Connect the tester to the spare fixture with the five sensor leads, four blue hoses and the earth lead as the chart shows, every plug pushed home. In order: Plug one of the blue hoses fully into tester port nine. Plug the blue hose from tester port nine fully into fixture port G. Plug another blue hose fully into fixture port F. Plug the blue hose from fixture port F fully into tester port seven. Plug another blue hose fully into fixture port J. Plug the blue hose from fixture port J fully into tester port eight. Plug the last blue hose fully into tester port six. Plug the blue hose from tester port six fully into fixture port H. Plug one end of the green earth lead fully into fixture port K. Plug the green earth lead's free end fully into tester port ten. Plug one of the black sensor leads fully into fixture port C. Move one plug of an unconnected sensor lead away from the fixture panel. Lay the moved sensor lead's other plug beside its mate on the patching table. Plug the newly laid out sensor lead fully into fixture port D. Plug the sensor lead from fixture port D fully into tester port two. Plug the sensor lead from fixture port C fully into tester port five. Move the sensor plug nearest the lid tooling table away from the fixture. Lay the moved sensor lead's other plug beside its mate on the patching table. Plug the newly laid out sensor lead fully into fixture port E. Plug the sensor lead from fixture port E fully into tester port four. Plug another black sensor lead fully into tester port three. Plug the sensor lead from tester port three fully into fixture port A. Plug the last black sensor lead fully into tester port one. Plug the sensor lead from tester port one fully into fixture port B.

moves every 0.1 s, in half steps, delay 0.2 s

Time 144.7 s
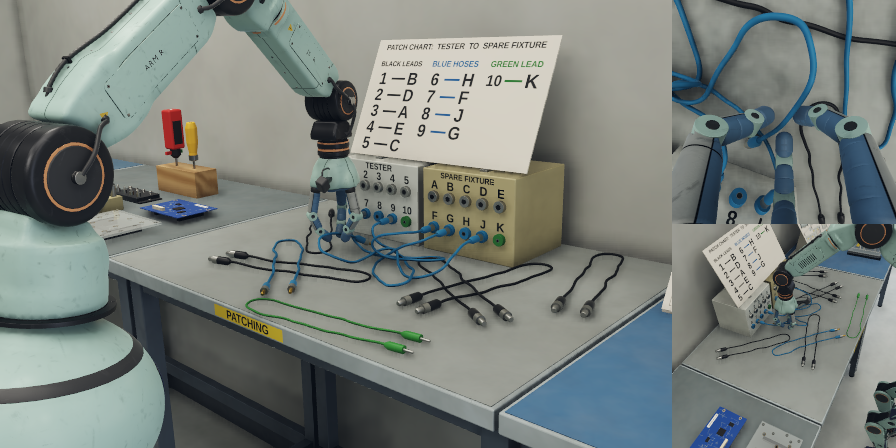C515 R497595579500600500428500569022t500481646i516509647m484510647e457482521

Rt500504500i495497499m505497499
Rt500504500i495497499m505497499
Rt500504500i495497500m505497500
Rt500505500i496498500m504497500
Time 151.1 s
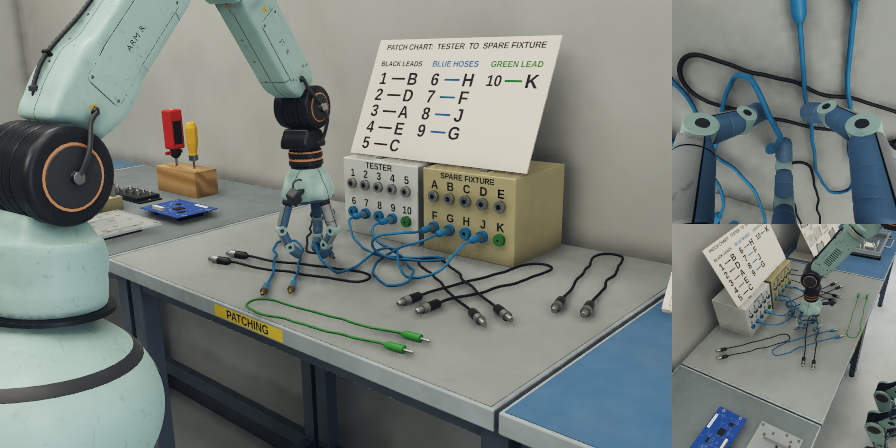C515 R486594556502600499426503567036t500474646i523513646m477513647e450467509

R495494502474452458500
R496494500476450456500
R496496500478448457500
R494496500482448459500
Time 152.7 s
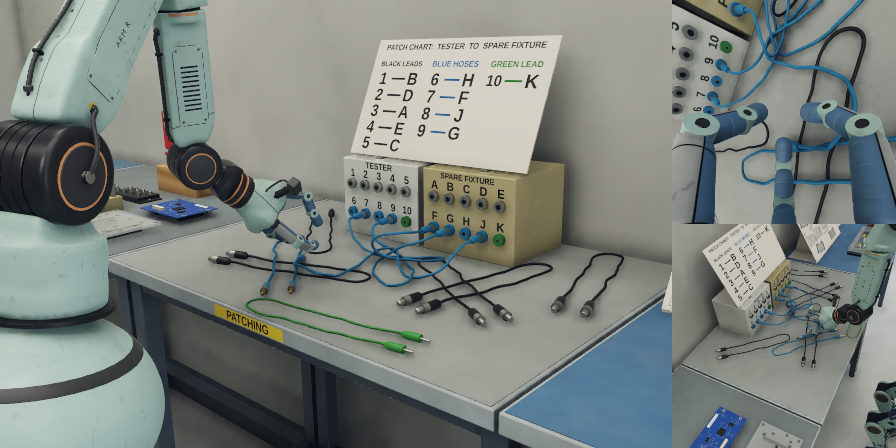C515 R484589556566562543450579464036t500474646i523513646m477513647e440465512

R500500500
hold
R500496500501506503500t500504500i496498500m504498500
R498492499505518504500
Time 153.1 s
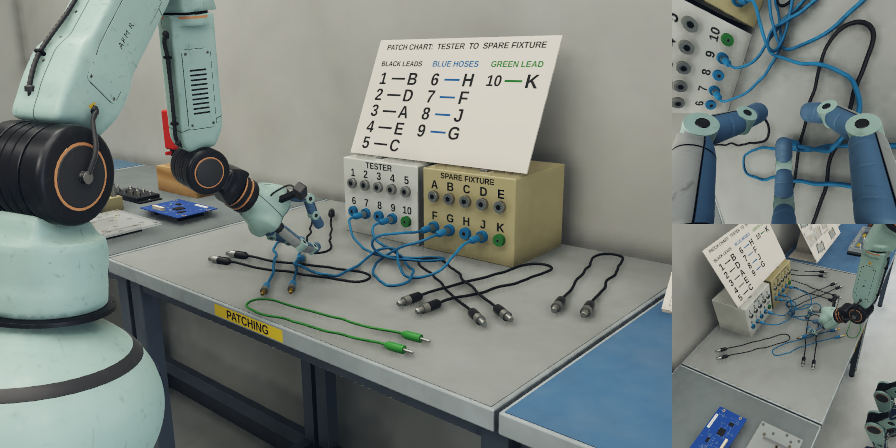C515 R485590556564561547451579464036t500474646i523513646m477513647e441465512

R496492500509532505500t500504500
R496494500510542506500t500507497i491495496m510495496
R495496502512546509500t500501500i499500500m501499500
R496498500513548510500t500507497i491495496m510494495
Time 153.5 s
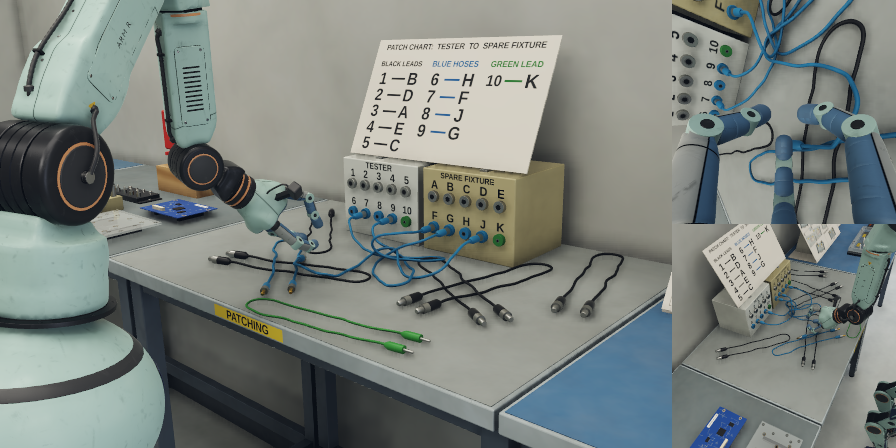C515 R484588556568561540444579474029t500478646i519511646m481511647e439465512

R496498500517550511500t500497502i503502502m497501502
R497498501517550511500m496502502
R497498501518550514500t500496502
R497498501518550514500
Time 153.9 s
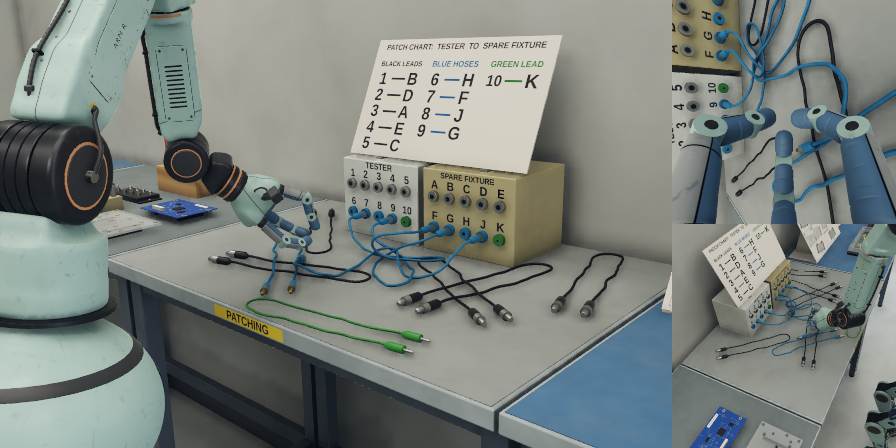C515 R484588556575563521435576504015t500483645i513508644m488507644e434465515

R498498499518548514500m499501500
R498500499518548514500
R499498502520548514500
R499498502520548514500
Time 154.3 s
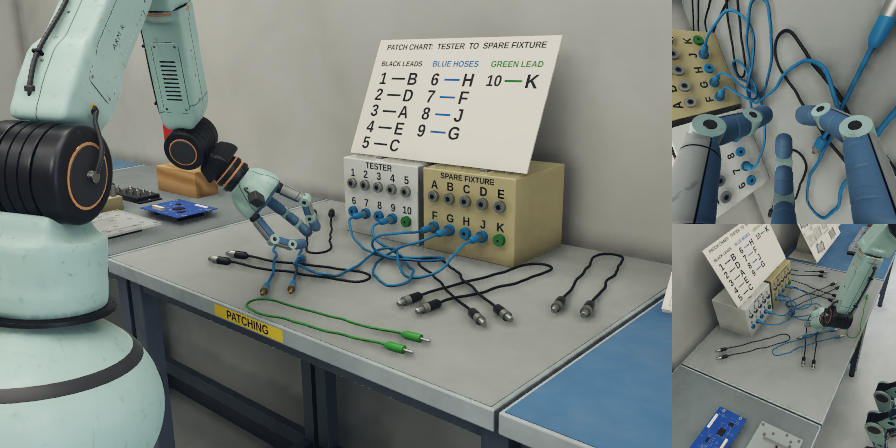C515 R483587555573569503436566539026t500479647i518511646m482510647e433465516

R502498501520548514500
R502498501520548514500
R500498500519548516500
R501498498519546516500
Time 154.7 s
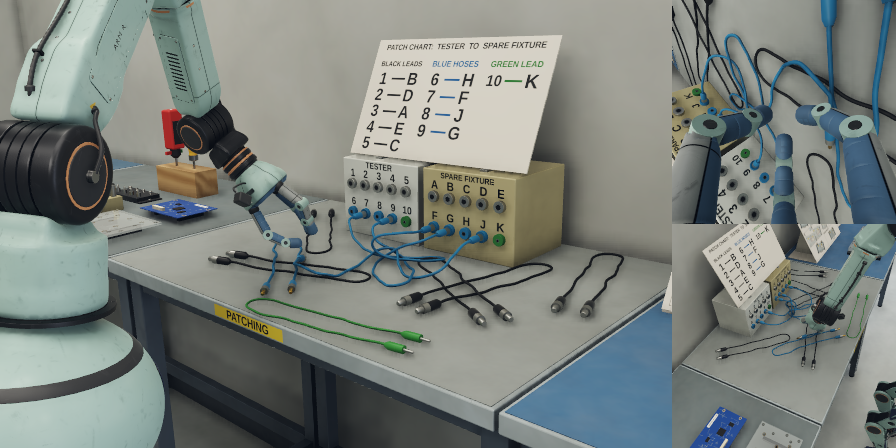C515 R483587555563577488451551570026t500479647i518511646m482511647e434466516

R503498499519546516500
R503498499519548516500
R500498500519548516500
R501498498521548519500
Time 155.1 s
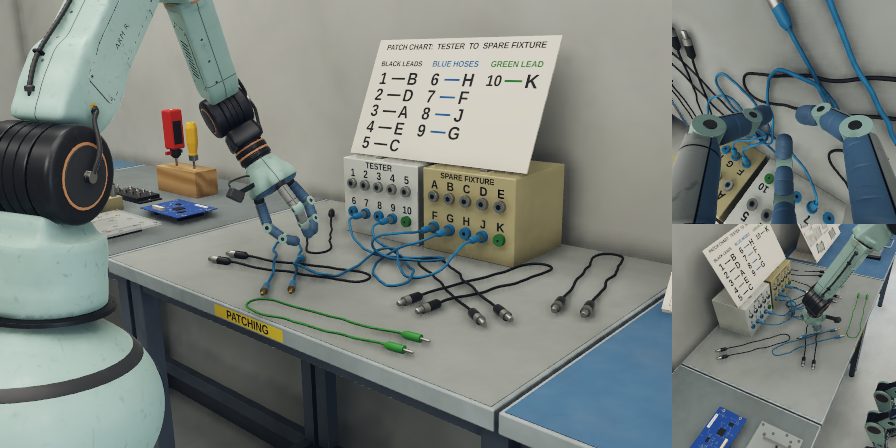C515 R483587555548586480475535591026t500479647i518511646m482511647e437465514

R501498498521546519500
R503498499519546518500
R503498499517546517500
R503498499516548519500
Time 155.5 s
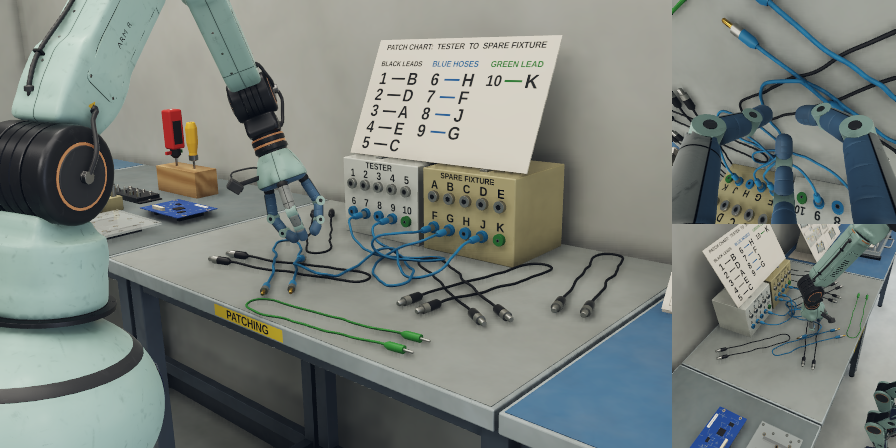C515 R482587554529594480507519598026t500479647i518511646m482511647e440465511

R501498496518548520500
R501498496518548520500
R501500496516546519500
R501500498516548519500
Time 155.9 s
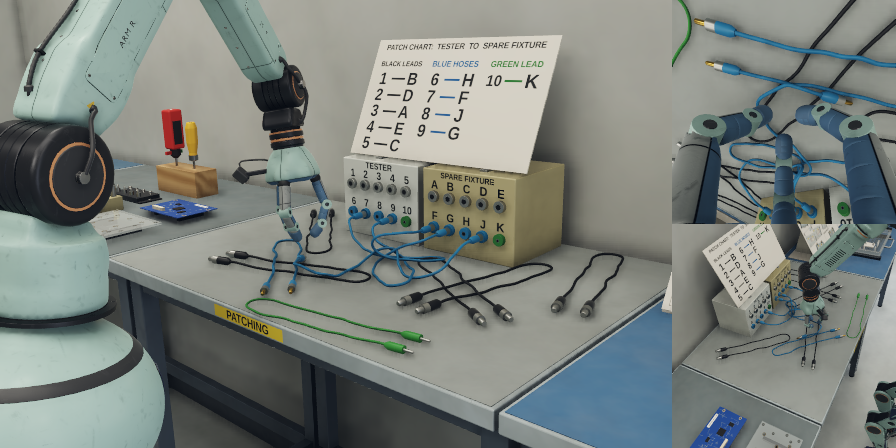C515 R482587554509599486540509591026t500479647i518511646m482511647e445464508

R501500498514548520500
R501500496514548520500
R501500496515548521500
R501500496514546520500
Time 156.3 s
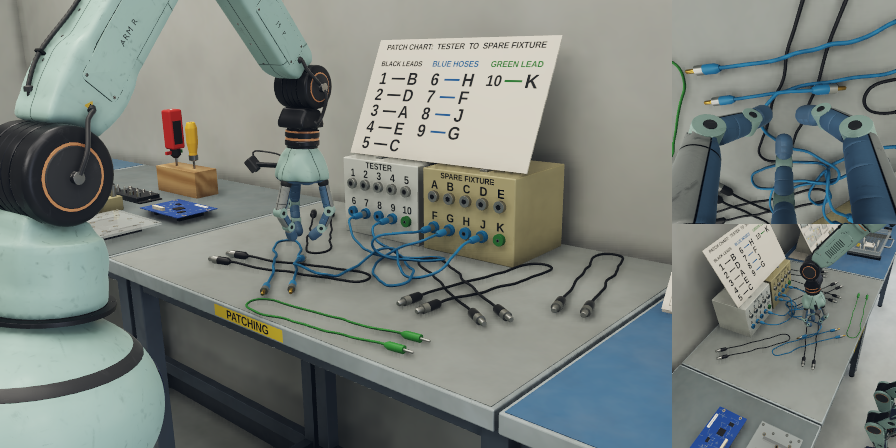C515 R481586554491600497569508572026t500479647i518511646m482511647e448464505

R501500496514548520500
R500500496513548522500
R500500496511546521500
R500502496511548521500
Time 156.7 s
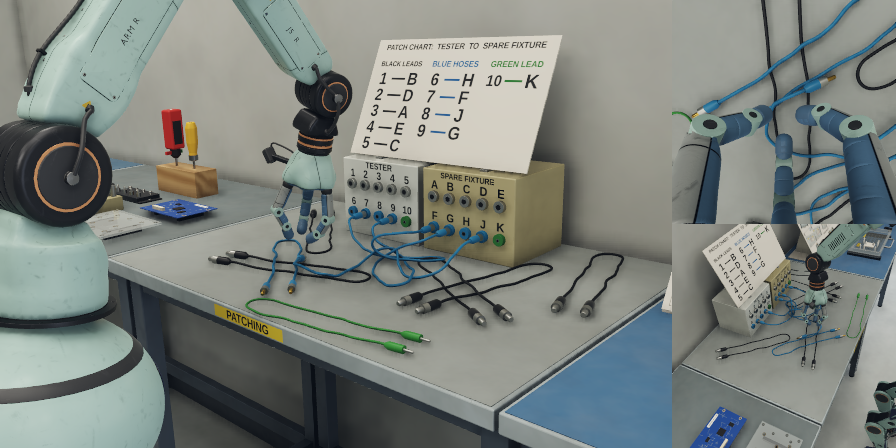C515 R481586554478597514589514543026t500479647i518511646m482511647e452464501

R500502496511548521500
R500500496511548521500
R500500496511548521500
R497500497509548521500
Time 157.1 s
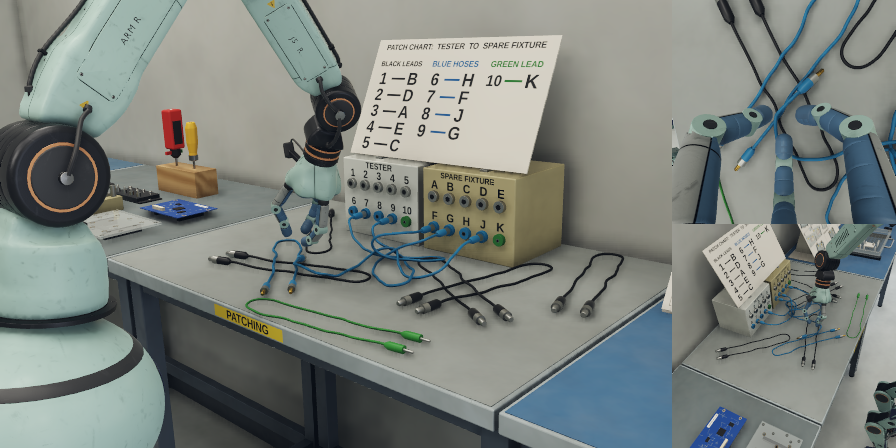C515 R481586553471590531596528509026t500479647i518511646m482511647e455464498

R497500497508548523500
R497502497508548523500
R498502495507548522500
R497500497507548522500
